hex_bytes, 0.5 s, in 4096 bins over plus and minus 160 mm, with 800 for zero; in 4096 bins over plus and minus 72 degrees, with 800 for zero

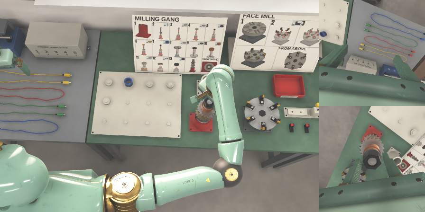R 179 1025 386, 0 100 1, -68 -1 74, 53. L -531 886 444, 0 100 0, -100 0 -5, 110. Base. Camera 1301, -1 94 34, 100 1 0

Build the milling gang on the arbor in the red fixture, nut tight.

80380A7F580080319085D800800800800800800000800800800
